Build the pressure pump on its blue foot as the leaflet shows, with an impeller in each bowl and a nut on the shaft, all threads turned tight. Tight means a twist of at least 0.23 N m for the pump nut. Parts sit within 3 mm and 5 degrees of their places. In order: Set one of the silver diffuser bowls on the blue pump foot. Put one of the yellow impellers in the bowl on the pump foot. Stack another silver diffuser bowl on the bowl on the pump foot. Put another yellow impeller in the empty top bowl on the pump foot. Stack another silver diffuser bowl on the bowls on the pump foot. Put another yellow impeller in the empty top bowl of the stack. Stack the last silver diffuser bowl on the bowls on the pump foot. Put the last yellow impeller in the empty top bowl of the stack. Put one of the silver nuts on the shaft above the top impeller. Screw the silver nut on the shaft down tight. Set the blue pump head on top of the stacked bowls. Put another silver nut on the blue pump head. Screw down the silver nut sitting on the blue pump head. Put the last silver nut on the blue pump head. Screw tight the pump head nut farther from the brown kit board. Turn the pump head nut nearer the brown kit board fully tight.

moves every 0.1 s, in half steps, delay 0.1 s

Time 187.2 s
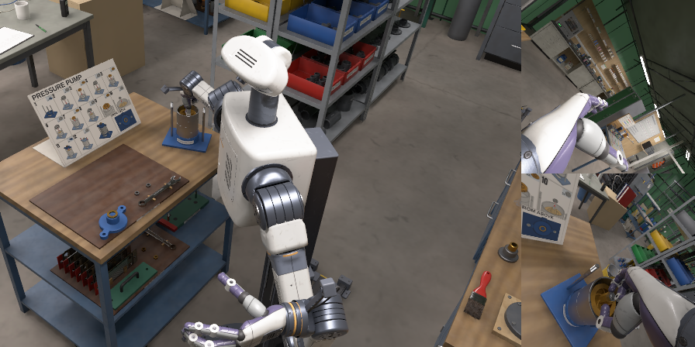C539 R458789694509600503475500597014t519528606i517569608m507544574r490540566l479539560e524756618 L499681382410485540541497591096t515512623i521394624m504394625r487393622l472396602e557765419

R516502508i500496499
R498502544
R484500554
R482500523i499500500
R481502494i500501500
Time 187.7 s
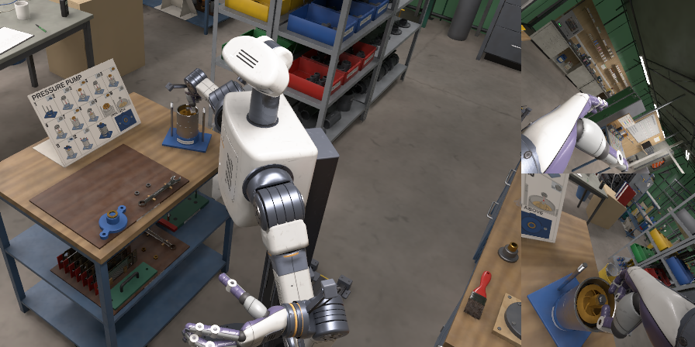C539 R461789700509600502475500597013t517527606i517566607m507544574r490540566l479539560e523754620 L499681381410484540541497591096t515512623i521394624m504394625r487393622l472396602e557765419

R475498485
R469498492
R463498503t506500500
R468500487
R482502452t510502499e518510483
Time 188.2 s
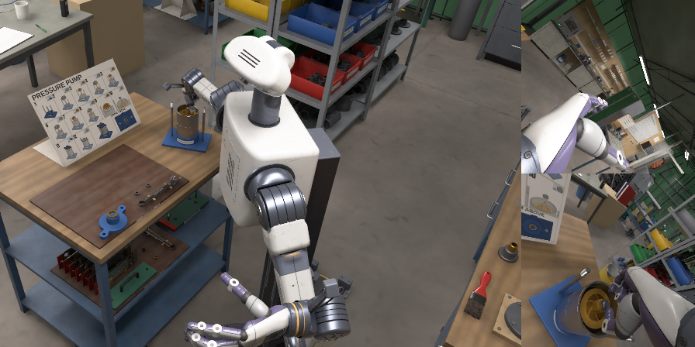C539 R458789700509600502476500597014t509526607i517567608m507544574r490540566l479539560e521755621 L500681381410484540541498591096t515512623i521394624m504394625r487393622l472396602e557765419

R493502445t512503498e527512475
R508502477t507501498
R517498506t501500500
R527498513t498499500
R535500508
